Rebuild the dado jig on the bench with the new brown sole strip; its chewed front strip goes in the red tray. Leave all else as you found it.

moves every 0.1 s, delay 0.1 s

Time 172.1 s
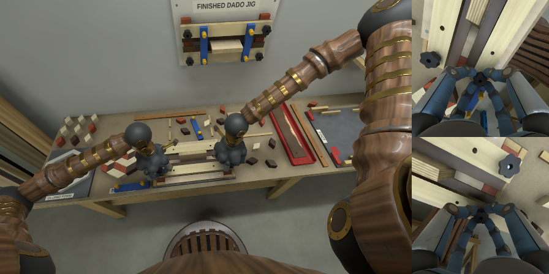C556 R525684335500600499595500468030t500476680i526500680m501526680r476500680e601544350 L446684326500600500595500469031t500525680i525499680m500474681r475500681e357631276

R501500499500550500500t500510494i482501491m498485492r514500492 L500500499500550499500t500488494i486501492m501519491r515499491
R501500499500551500500i481501491m498484492r515499492 L500499499500550499500t500487494i485501493m501519491r516499492
R500499498500551500500i482501491 L501499499500550500500e491463522
R500499498501550499500i483501492m499485492 L501499499500550500500t500488494
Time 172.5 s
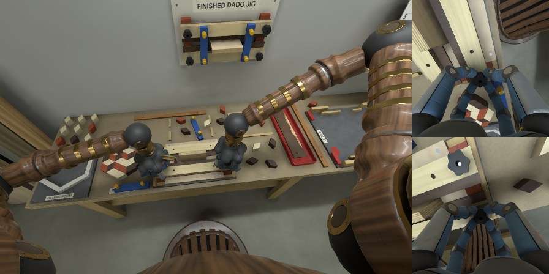C557 R525685335500600499545499411028t500477679i525500679m501525679r477500679e611556347 L446684326500600500548500412028t500523679i524499679m499476680r476501679e351615284

R500499498501550499500e514525493 L501499499500551500500i486502493e497481511
R500499498500550500500 L500499499500551500500e497465519
R500499498500550500500 L500499499500550500500
R500499498500550500500 L501499499499550500500
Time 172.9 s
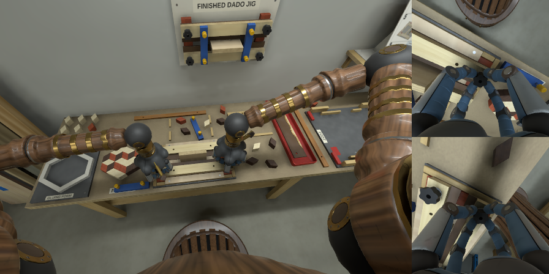C557 R525684335500600499471499404028t500476679i525499679m501525679r477500679e618567343 L446684326500600501472501404028t500523679i524499679m499476680r476501679e349600292

R500499498500550500500e511528490 L501499499499550500500e503467518
R500499498500550499500 L501499499500550499500m503518491r516498492
R500499498500549499500 L501499499500549499500
R499499498500541500500 L501499499500541500500e504484510
